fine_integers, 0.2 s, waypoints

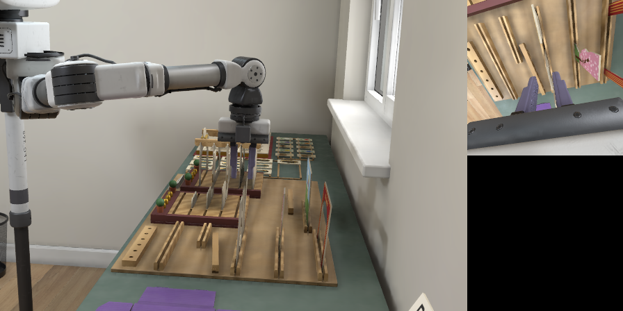R 748 -112 191, 0 0 -100, 100 -1 0, 25. Base. Camera 816 -1447 526, -6 97 -22, 100 7 3
74844,-11185,19112,-22265,-22136,44,2536,0,0,0

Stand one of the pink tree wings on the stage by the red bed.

75250,-12512,19112,-22287,-22171,66,2536,-11,-6,0
